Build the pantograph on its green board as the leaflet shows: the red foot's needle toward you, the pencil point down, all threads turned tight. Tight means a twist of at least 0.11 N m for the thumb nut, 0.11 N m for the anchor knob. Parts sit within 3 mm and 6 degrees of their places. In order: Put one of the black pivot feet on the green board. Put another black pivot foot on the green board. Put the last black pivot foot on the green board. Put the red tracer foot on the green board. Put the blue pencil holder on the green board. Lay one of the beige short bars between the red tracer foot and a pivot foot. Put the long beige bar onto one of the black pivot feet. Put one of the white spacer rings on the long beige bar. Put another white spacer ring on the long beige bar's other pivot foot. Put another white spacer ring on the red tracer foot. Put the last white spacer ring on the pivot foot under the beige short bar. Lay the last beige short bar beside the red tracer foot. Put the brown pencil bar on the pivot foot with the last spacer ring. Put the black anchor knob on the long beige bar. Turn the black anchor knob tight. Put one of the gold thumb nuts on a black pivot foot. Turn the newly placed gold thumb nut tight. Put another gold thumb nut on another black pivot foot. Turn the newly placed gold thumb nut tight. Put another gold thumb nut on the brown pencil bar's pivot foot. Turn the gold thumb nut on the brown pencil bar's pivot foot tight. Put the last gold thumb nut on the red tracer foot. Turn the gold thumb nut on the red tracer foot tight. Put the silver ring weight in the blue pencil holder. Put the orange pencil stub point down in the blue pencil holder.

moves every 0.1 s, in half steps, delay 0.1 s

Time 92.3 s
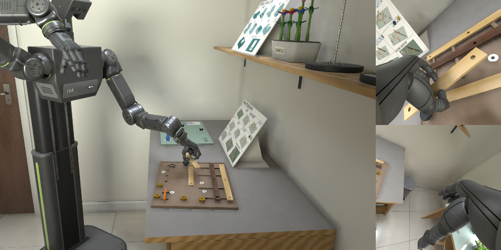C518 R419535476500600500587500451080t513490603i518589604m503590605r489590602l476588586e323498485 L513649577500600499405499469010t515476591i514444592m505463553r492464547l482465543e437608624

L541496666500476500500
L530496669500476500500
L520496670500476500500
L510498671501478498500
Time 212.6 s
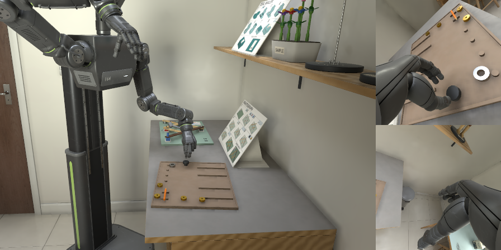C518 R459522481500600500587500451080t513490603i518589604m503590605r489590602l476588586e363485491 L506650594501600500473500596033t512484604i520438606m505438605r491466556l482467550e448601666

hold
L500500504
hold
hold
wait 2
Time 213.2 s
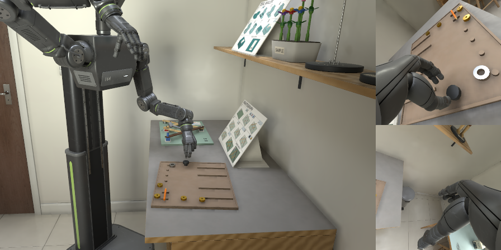C518 R459522481500600500587500451080t513490603i518589604m503590605r489590602l476588586e363485491 L506650594501600500473500596033t512484604i520438606m505438605r491466556l482467550e448601667

L497524501t500504500i500496500m500496500
L496548502499500502500
L496556502e496506484
L499544502
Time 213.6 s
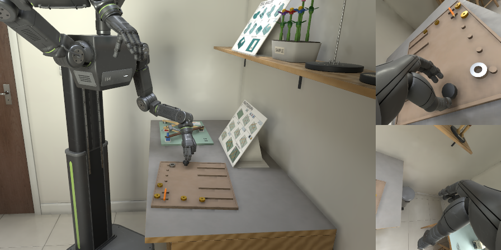C518 R459522481500600500587500451080t513490603i518589604m503590605r489590602l476588586e363485491 L506655594500600500473500596039t512487604i520435606m506435605r491466556l482467550e448601666

L499526502
hold
hold
hold
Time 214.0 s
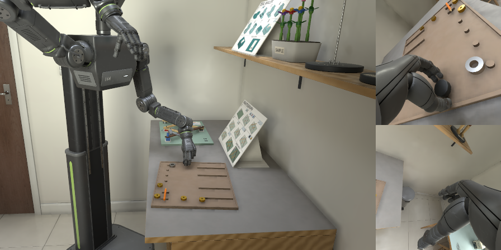C518 R459522481500600500587500451080t513490603i518589604m503590605r489590602l476588586e363485491 L506660594500600500473500596040t512487604i520434606m506434605r491466556l482467550e447602664

Lt500497500i500503500m500503500
Lt500494500i500506500m500505500
Lm500505500
Lt500496500i500506500m500505500
Lt500496500i500506500m500505500
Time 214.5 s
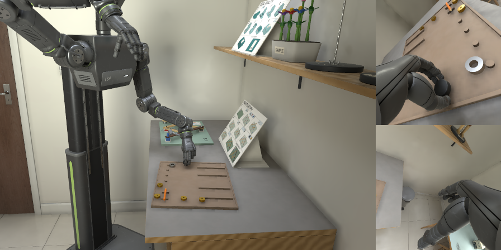C518 R459522481500600500587500451080t513490603i518589604m503590605r489590602l476588586e363485491 L506660594500600500473500596030t512482604i520440606m506439605r491466556l482467550e447602664

Li500506500m500505500
Lt500501500i500501500m500505500
Lt501496499i499503499m500502499
Lt501489498i499505498m500503498r500500498l501499498
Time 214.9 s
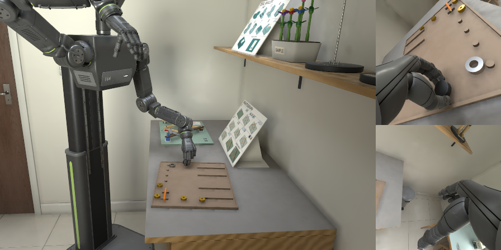C518 R459522481500600500587500451080t513490603i518589604m503590605r489590602l476588586e363485491 L506660594500600500473500596027t512483605i520443606m506443606r491466556l482467550e447602664

Lt502483496i499507498m499505497
L499496502i499507498r500500497
L499482502t501484496i499508498m500506498l500500498
L499466502r500500498
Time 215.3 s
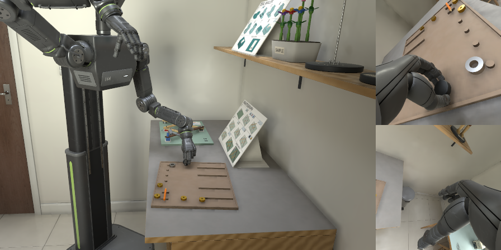C518 R459522481500600500587500451080t513490603i518589604m503590605r489590602l476588586e363485491 L506660594500600500473500596025t513481604i520444605m505443605r491466553l482467548e447602664

L499450502r500500498l500500498
L499446502
L497460501r500500498l501499498
L497478501
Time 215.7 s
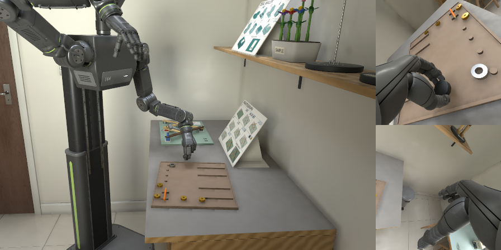C518 R459522481500600500587500451080t513490603i518589604m503590605r489590602l476588586e363485491 L506651594500600500473500596025t512481604i520444605m506443605r492466551l482466546e447601666

Lr500500498l500500498
hold
hold
L499498544500484500500r500499498l500499499
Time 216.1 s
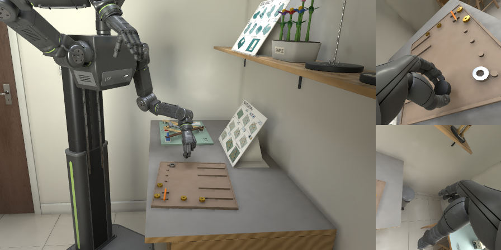C518 R459522481500600500587500451080t513490603i518589604m503590605r489590602l476588586e363485491 L506650594500600500473500596025t512481604i520444605m506443605r492466549l482466544e447601666

L499496588500466500500e444486543
L496494632500448500500e414478558
L494492655500438500500e399470556
L494492666500432500500e394466549
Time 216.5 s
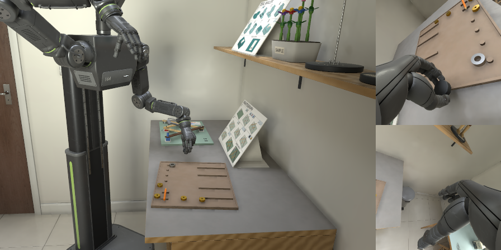C518 R459522481500600500587500451080t513490603i518589604m503590605r489590602l476588586e363485491 L505649613499600499449500586025t512481604i520444605m506443605r492465547l482465543e434597675

L494492671502428501500e394464533
L491494672502426501500e398466519
L487494671502426501500e405468504
L482494671502424501500e417462511
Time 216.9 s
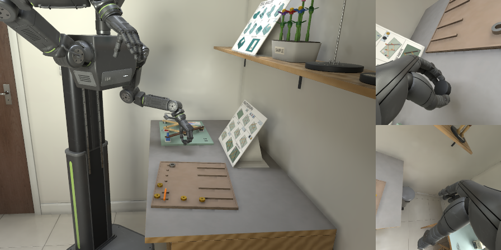C518 R459522481500600500587500451080t513490603i518589604m503590605r489590602l476588586e363485491 L503648643499600499417500556025t512481604i520444605m506443605r492465547l482465543e416591680

L479494672502424501500e434454521
L477496672502426501500e445454523
L475496671500428500500e451466508
L470496668500432500500
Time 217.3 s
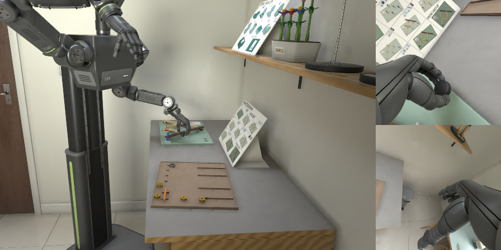C518 R459522481500600500587500451080t513490603i518589604m503590605r489590602l476588586e363485491 L499647673499600498401499514025t512481604i520444605m506443605r492465547l482465543e406583683

L465494668502434501500
L462494666502438501500
L459496666502440501500
L455496666502444501500
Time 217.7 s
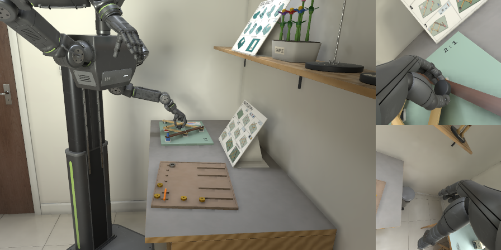C518 R459522481500600500587500451080t513490603i518589604m503590605r489590602l476588586e363485491 L494646698499600497402498480025t512481604i520444605m506443605r492465547l482465543e402581683

L450496666502446501500
L445496663503450499500
L440496660501452498500e511496513
L435496657500456500500e515494518
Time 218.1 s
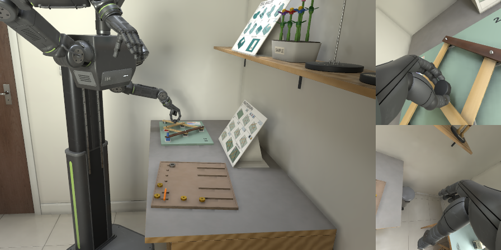C518 R459522482500600500587500451080t513490603i518589604m503590605r489590602l476588586e363485491 L485645727500600497413498450025t512481604i520444605m506443605r492465547l482465543e401578685

L430496654500458500500e519488527
L425496653502460501500
L425498646502462501500
L439518615502470501500
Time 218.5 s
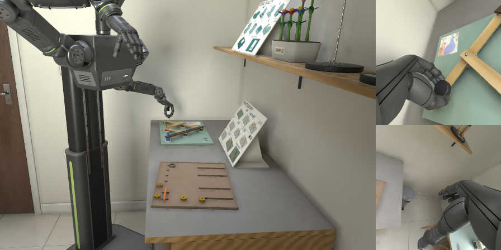C518 R459522482500600500587500451080t513490603i518589604m503590605r489590602l476588586e363485491 L472644755501600496429498430025t512481604i520444605m506443605r492465547l482465543e404576690

L458538578502478501500
L479538539
L491522515
hold
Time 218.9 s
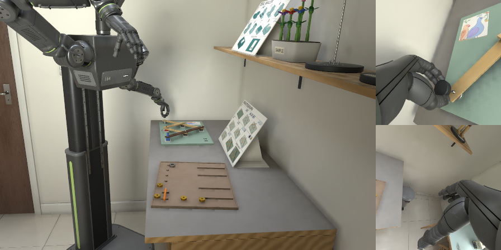C518 R459522482500600500587500451080t513490603i518589604m503590605r489590602l476588586e363485491 L465649768501600496438498422025t512481604i520444605m506443605r492465547l482465543e411575695

hold
hold
hold
hold
Lt503485496r500499499
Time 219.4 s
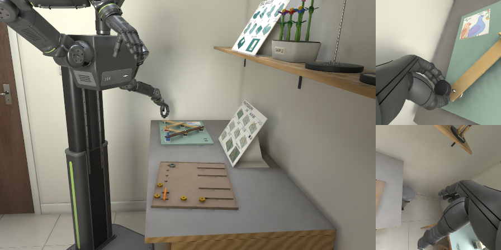C518 R459522482500600500587500451080t513490603i518589604m503590605r489590602l476588586e363485491 L465649768501600497438498422025t512481604i520444605m506443605r492465547l482465543e412576695

L501500498
hold
hold
hold
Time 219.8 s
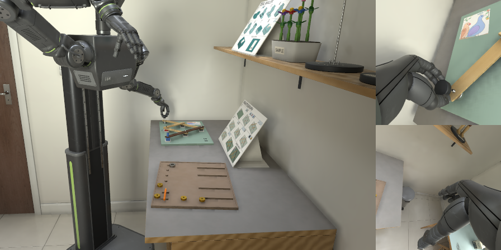C518 R459522482500600500587500451080t513490603i518589604m503590605r489590602l476588586e363485491 L465650768501600497438498422024t513480604i520443605m506443605r492464547l482465543e412576695

Le504516489
Le517540471
Le533558457
Le546564450
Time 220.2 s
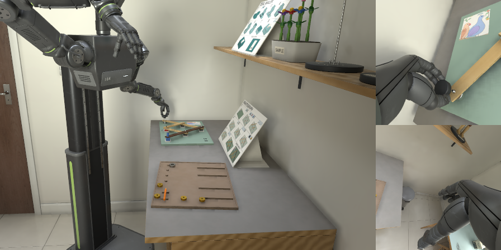C518 R459521482500600500587500451080t513490603i518589604m503590605r489590602l476588586e363485491 L465649768501600497438498422024t513480604i520443605m506443605r492464547l482465543e414581691

Lt500485497e556560452
Le566554456
L500500500e575546461
L500500500e582538467
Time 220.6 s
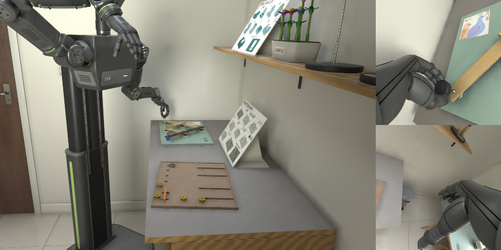C518 R459522482500600500587500451080t513490603i518589604m503590605r489590602l476588586e363485491 L465649768501600497438498422025t512480604i520443605m506443605r492464547l482465543e422589685

Le584528473
Le564516482
L500500500
hold
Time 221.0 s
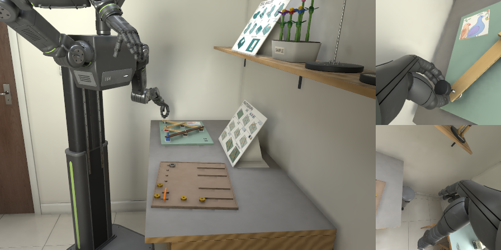C518 R459522482500600500587500451080t513490603i518589604m503590605r489590602l476588586e363485491 L465650768501600497438498422025t512480604i520443605m506443605r492464547l482465543e437595680

hold
L503502495
L508506491499500502500
L508512491
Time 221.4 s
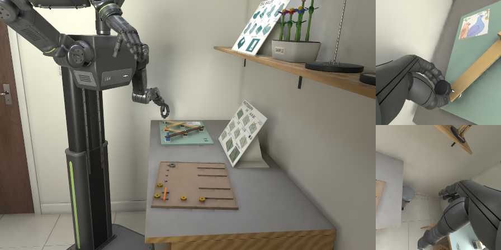C518 R459522482500600500587500451080t513490603i518589604m503590605r489590602l476588586e363485491 L465650767501600497438498422025t512480604i520443605m506443605r492464547l482465543e437595680

L505514496
hold
hold
L499502502
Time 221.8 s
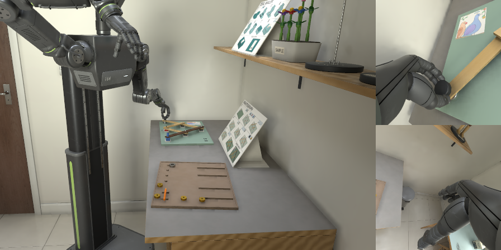C518 R459522481500600500587500451080t513490603i518589604m503590605r489590602l476588586e363485491 L466652766500600496438497422025t512481605i520444605m506443605r492464547l482465543e438595680

hold
hold
L499502502500522500500
L499500502500546500500
L500500500500568500500
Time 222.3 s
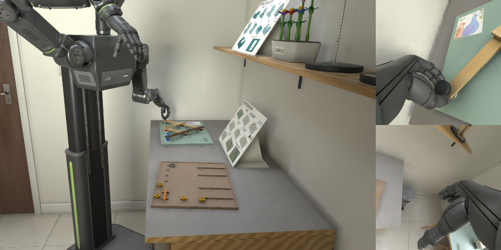C518 R459522481500600500587500451080t513490603i518589604m503590605r489590602l476588586e363485491 L466652766500600497433497426025t512481605i520444605m506443605r492464547l482465543e437595680

L500500500500578500500
L500502500500580500500
L500502500500574500500t502484495m499505499
L500500500500550500500
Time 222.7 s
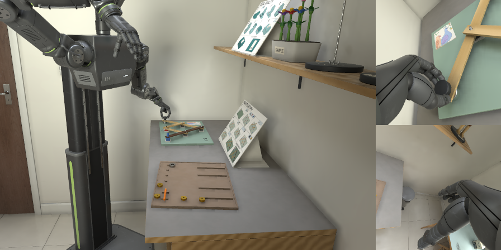C518 R459522481500600500587500451080t513490603i518589604m503590605r489590602l476588586e363485491 L466652766498600497405497469024t513481605i520444605m505444605r492464547l482465543e435584694

hold
hold
Lt500484496
hold
